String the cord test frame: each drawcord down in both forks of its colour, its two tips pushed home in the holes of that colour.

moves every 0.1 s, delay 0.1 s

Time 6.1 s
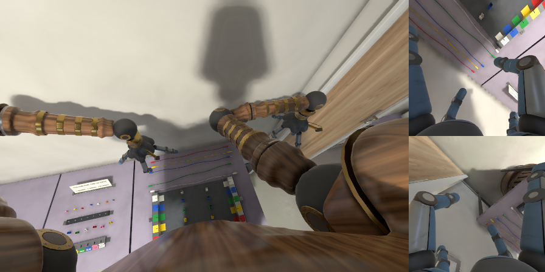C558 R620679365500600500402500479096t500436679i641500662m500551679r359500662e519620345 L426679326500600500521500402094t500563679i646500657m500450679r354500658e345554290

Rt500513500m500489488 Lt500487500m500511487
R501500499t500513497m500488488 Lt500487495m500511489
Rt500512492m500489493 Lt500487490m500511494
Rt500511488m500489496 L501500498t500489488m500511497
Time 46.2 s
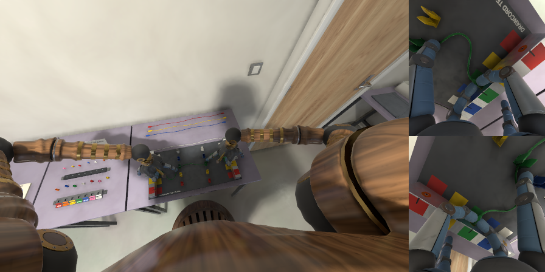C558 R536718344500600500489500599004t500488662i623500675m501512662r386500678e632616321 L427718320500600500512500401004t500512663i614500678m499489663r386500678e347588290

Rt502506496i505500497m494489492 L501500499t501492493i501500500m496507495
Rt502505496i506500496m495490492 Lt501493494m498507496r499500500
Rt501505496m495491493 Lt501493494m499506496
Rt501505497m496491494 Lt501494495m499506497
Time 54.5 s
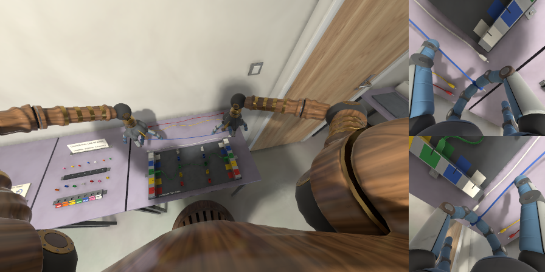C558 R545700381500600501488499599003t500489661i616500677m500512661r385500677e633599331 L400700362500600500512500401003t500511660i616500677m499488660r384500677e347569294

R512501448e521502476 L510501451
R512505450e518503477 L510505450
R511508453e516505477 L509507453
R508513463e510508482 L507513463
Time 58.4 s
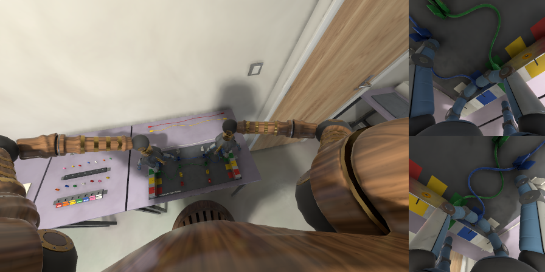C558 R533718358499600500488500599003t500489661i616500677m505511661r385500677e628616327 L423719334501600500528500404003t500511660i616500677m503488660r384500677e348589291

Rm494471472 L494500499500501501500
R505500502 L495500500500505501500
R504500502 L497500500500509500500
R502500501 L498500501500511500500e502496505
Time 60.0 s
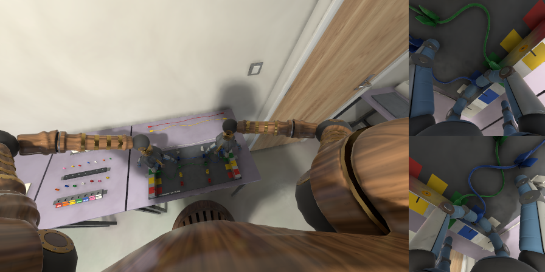C558 R534718358500600500488500599007t500487662i616500677m507513662r385500677e627616327 L423719334500600500512500401004t500512661i616500677m500488661r385500677e349587294

Rt500499499
hold
R494500498
R484500496e487504509
R482500495
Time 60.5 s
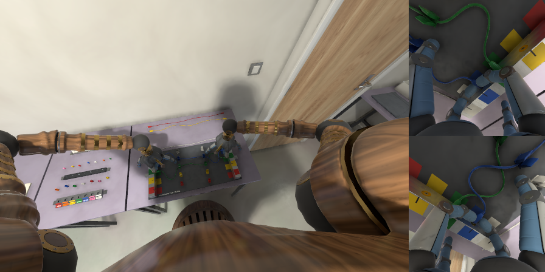C558 R533718358500600500488500599010t500485661i616500677m506514661r385500677e627616327 L423719334500600500512500401004t500512661i616500677m500488661r385500677e349587294

R488501497i504500498r496500498
R495501498t500499501i516500491m497501501r485500492
Ri517500490m496501501r483500491
R500500499i516500490m495501501r479500487
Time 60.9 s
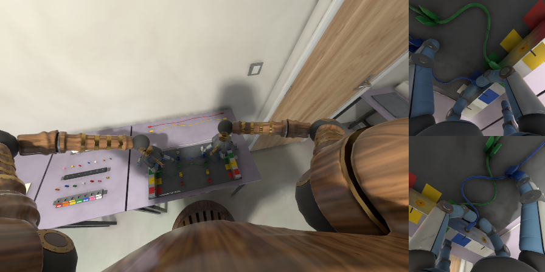C558 R527719357500600500488500599010t500485662i625500673m504515662r376500673e623618329 L423719334500600500512500401004t500512661i616500677m500488661r385500677e349587293

Rt500499501i516500489m497501501r483500488
Ri513500490m498501501r488500491
Rt500504501i509500492m499496501r492500494
hold
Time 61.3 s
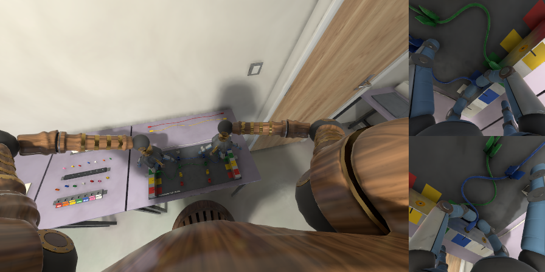C558 R527719357500600500488500599012t500484663i643500660m500516663r357500660e623618329 L423719334500600500512500401004t500512661i616500677m500488661r385500677e349587293

Rt500505500m500495500
Rt500505500m500494500
Rt500505500m500494500
Rt500505499m500499499
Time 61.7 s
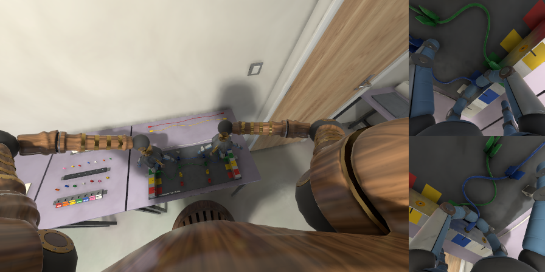C558 R527719357500600500488500599002t500489663i645500657m500511663r354500657e623618329 L423719334500600500512500401004t500512661i616500677m500488661r385500677e349587293

Rt500504496i500500501m500493495r501500501 Lt501482485m496527474
Rt500510491i497500503m500484487r504500504 Lt501482485
Rt500515486i492500506m500475479r507500506 Lt501482485
Rt500517486i491500508m500474477r508500507 Lt501482484
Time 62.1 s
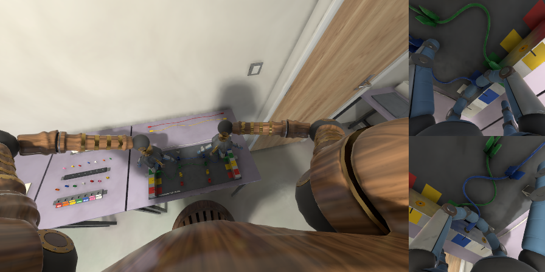C558 R527719357500600500488500599000t500492662i644500659m501508663r356500659e623618329 L423719334500600500512500401004t500512661i616500677m500488661r385500677e349587293

R502499500t500517485i492500506m499474475r508500506
R505499501t500518483i495500504m499473472r508500506
R507500501t500519482i495500503m499471470r508500506
R509500502r508500505
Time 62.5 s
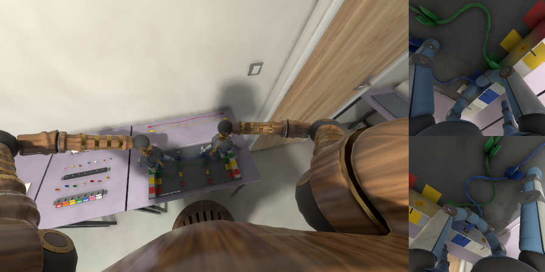C558 R527719357500600500488500599000t500494661i632500669m501506662r365500666e623618329 L423719334500600500512500401004t500512661i616500677m500488661r385500677e349587294

R510500503r507500504
R512500504i495500503r503500502
R513500504500501499500i493500504r505500503
R511500504r506500503
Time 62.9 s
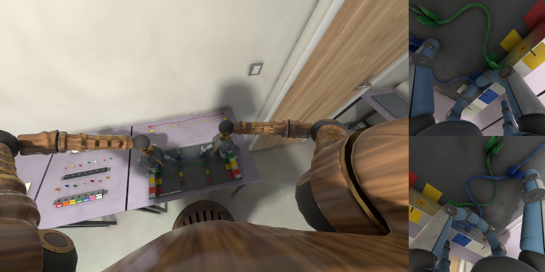C558 R529719357500600500488500599000t500493661i629500671m501507662r373500672e625617329 L424719334500600500512500401004t500512661i616500677m500488661r385500677e350587294

R509500503i496500502r503500502 Lt501482484
R506499501i496500502r503500501 Lt501482484
R505499501i496500502r503500501 Lt501482484
Rr501500500 Lt501482484
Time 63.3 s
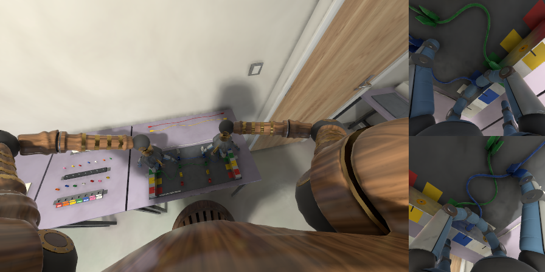C558 R529719357500600500489500599000t500493661i621500675m501507662r378500675e624618329 L424719334500600500512500401004t500512661i616500677m500488661r385500677e350587294

Ri497500501r503500501 Lt501482484
Rr504500502 Lt501482484
Ri498500501 Lt501482484
R504499500i498500501r503500501 L499500501t502482484
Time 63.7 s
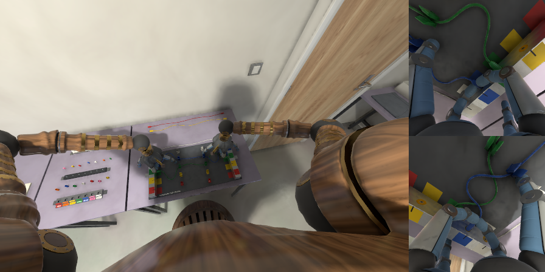C558 R529719357500600500489500599000t500493661i617500676m501507662r383500677e624618329 L424719334500600500512500401004t500512661i616500677m500488661r385500677e350587294

R499499499 L501500500t502482484
R497499498 L502499500t502482484
Rt500518484i498500500m499472473r501500500 L502499500t501482484
Rt500518483i499500500m499472472 Lt502482484
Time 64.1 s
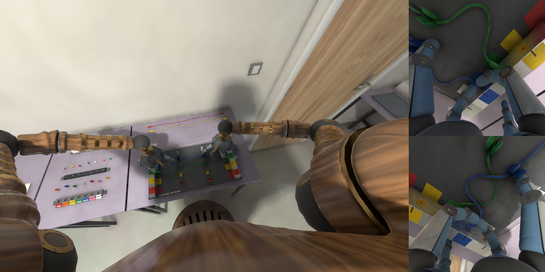C558 R528719357501600500489500599000t500493661i615500677m501507662r385500677e623618329 L423719333500600500511500401004t500512661i616500677m499488661r385500677e349587293

Rt500519482m499471470 Lt501482484
Lt501482484
Rr499500500 Lt501482484
Lt501482484
Lt501482484
Lt501482484
Rt500517484i503500499m499474473r497500499 Lt500490493m498516488
R499499499t500507492i515500493m499487486r486500492 Lt500501500m500501500
R502498499t500494499i526500484m499504498r476500485 Lm500499500
